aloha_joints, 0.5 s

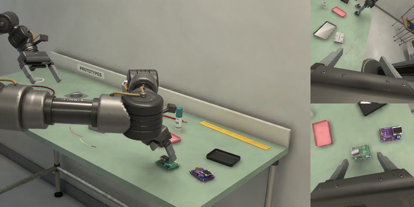R joints 88 61 -88 108 -76 -24 -33, 567 -438 60, 44 -11 -89, -23 -97 0, 86. L joints 85 37 -70 93 -64 31 -108, 544 88 191, -13 -79 -59, -98 1 20, 110. Torso joints 640. Camera -545 -1227 763, 75 55 -37, 61 -80 3
[1.479, 0.638, -1.221, 1.618, -1.121, 0.544, -1.881, 1.00, 1.532, 1.068, -1.527, 1.878, -1.334, -0.421, -0.584, 0.78, 0.640]

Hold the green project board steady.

[1.484, 0.637, -1.219, 1.617, -1.123, 0.547, -1.878, 1.00, 1.555, 1.065, -1.575, 1.867, -1.298, -0.417, -0.593, 0.78, 0.638]
